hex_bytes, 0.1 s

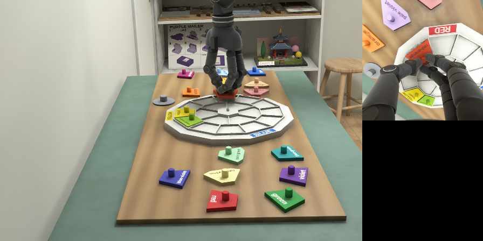R 104 433 1377, 0 100 0, 75 1 -67, 0, tips 0 -12 175, 15 15 178, -15 2 174. Base. Camera 510, -2 36 93, 100 4 0

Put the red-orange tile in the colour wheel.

7FF800805800800800FFF800800800800800800800800800800800800
